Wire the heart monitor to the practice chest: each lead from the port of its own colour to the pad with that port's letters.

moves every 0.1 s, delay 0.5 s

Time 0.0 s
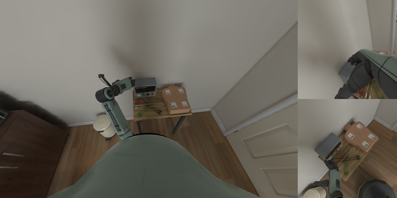C554 R451631387466558574592502540115t519487648i527625649m505626650r484626645e478658275

hold
Rm500498500
Ri497500500m500477498r500488501
Ri495500500m501448482r500451492
Ri493500499m502435455r502430465
Rm502452449r503439438
Rm502479463r504471444
Rm501495485
Rm501498492
Rm500500494r500500497
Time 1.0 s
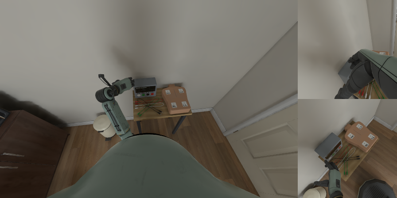C554 R451631387466558574592502540099t519487648i524624649m506587641r483593643e478658275

Rm500500496r500500499 B501500497
B502500490
B504500481
B507500472
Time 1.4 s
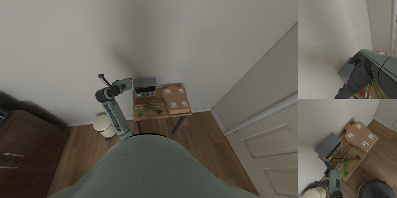C554 R451631387467558574592502540081t520487647i520621650m508553595r487548581e478658275

R502500501 B510500463
B511500455
B512499449
R501500500 B513499444
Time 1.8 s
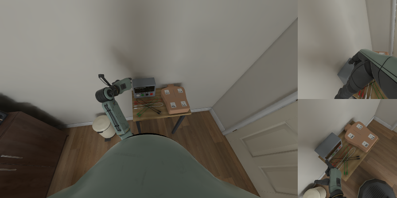C554 R451631387467558574592502540080t520487647i520621650m508552590r487548580e478658275

B515499441
B515499439
B515499437
B515499437
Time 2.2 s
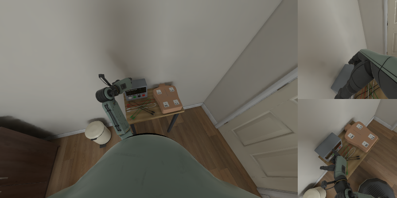C554 R451631387467558574592502540080t520487647i520621650m508552590r487548580e477658274

B515499439
B514499443
B513499448
B512499454
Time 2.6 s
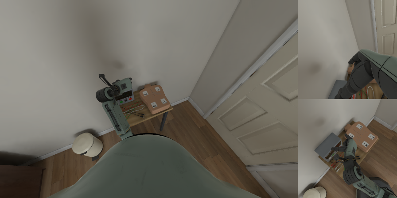C554 R451632387467558574592502540080t520487647i520621650m508552590r487548580e477658274

B510500461
B508500468
B506500476
R499500499 B503500485
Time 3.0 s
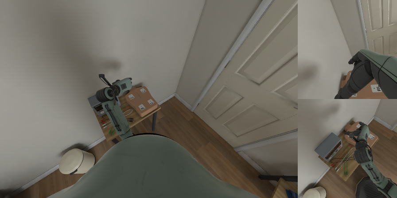C554 R451631387466558574592502540080t520487647i520621650m508552590r487548580e477658274

R498500499
hold
hold
hold
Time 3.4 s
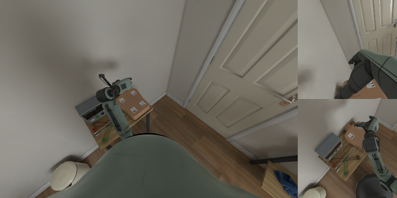C554 R451632387466558574592502540080t520487647i520621650m508552590r487548580e477658275

hold
R494508499497496498500t500502500i500499500
R487517496493490495500t500505501i500495500
R480525493489485493500t500508501i500493500
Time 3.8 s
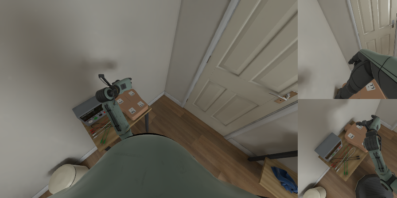C554 R451631387466558574592502540080t520487647i520621650m508552590r487548580e478658276

R475531491487481491500t500510501i500494499
R473534488487478490500t500511500
R473533485487476491500t500511500i500495499
R474531483487476492500t500511500i500493500
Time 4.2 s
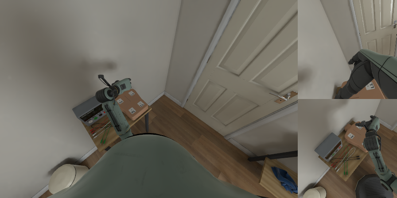C554 R449634386464561570590501544078t520488648i520618651m508552590r487548580e478658275

R476529480488476492500t500509498i499491496
R477528478490475493500t500510492i500490490
R478526477491474494500t501511485i501490485
R479524475491474495500t502510482i502491484
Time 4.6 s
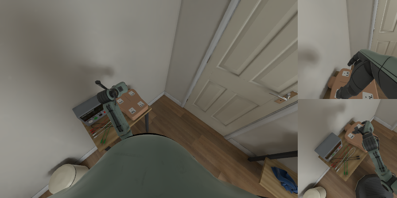C554 R437649380457578545573500569061t520501649i520609650m508552590r487548580e479659274

R480522473492473496500i502491490
R481520472493473496500t501506494i502491495
R482518472494473497500t500508498i501490499
R483517471494473499500t500510500i501489500
